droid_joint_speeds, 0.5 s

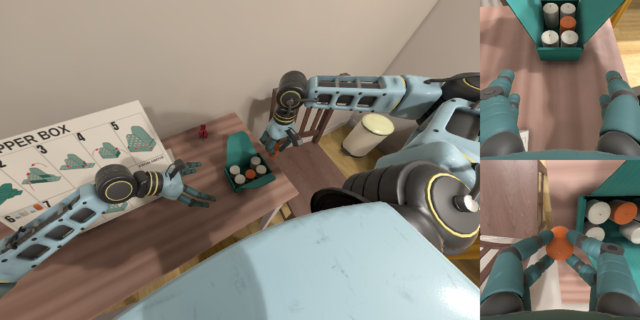R joints 109 84 -117 131 -94 83 139, 356 -311 103, 1 0 -100, 6 100 0, 14, tips 19 -15 130, 19 15 130, -19 16 130, -19 -16 130. L joints 54 45 -75 121 83 -51 62, 357 -30 87, -4 -72 -70, -100 6 0, 112, tips 18 67 132, 19 -66 131, -19 -66 131, -19 66 131. Torso joints 669. Base. Head -29 57. Camera 112 -36 556, 47 -26 -84, -48 -88 0

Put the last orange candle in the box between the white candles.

[0.02, -0.70, -0.04, -0.10, 0.13, -0.22, 0.54, 1.00, 0.000, 0.000, 0.000, 0.000, 0.000, 0.000, 0.000, 0.000, 0.000, 0.000, 0.000, 0.000, 0.00, 0.00, 0.00, 0.01, -0.01, 0.00, 0.02, 0.00, 0.000, 0.000, 0.000, 0.000, 0.000, 0.000, 0.000, 0.000, 0.000, 0.000, 0.000, 0.000, -0.002, 0.000, 0.000, 0.000, 0.00, 0.00]
